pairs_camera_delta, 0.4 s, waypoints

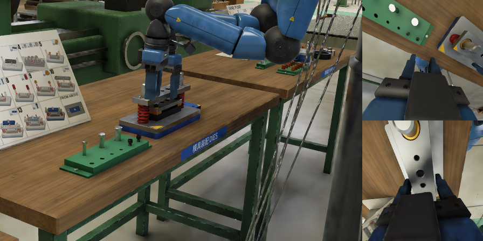R -56 -88 1666, -6 95 31, 87 21 -46, 65. L -77 -74 1444, -10 95 31, 21 -28 94, 37. Base. Camera 529, 7 -95 -30

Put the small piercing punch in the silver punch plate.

R: position x=+12 y=-44 z=+3 rotation rx=+0.4 ry=-2.4 rz=-1.1 | L: position x=-50 y=+18 z=-41 rotation rx=+0.2 ry=-4.6 rz=-2.3 grip=-11
